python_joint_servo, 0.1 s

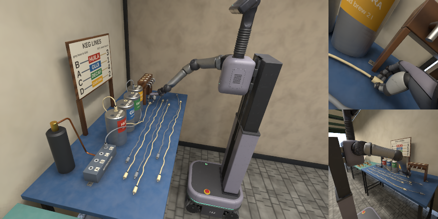R joints 76 39 52 61 -16 14 -31, 635 -243 18, 26 21 -94, 96 -18 22, 10, tips 14 27 104, 19 49 105, 5 50 106, -8 35 48. Torso joints 809. Base. Camera 293 1119 726, 14 -87 -48, -98 -18 5
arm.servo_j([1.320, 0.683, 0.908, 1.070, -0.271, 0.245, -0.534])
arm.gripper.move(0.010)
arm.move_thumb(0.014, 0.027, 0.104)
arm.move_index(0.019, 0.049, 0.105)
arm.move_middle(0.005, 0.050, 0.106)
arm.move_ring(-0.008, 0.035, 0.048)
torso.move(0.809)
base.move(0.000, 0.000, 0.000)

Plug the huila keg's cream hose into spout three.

arm.servo_j([1.430, 0.778, 0.812, 1.309, -0.194, 0.356, -0.594])
arm.gripper.move(0.000)
arm.move_thumb(0.014, 0.041, 0.099)
arm.move_index(0.018, 0.042, 0.102)
arm.move_middle(0.005, 0.043, 0.103)
arm.move_ring(-0.009, 0.036, 0.047)
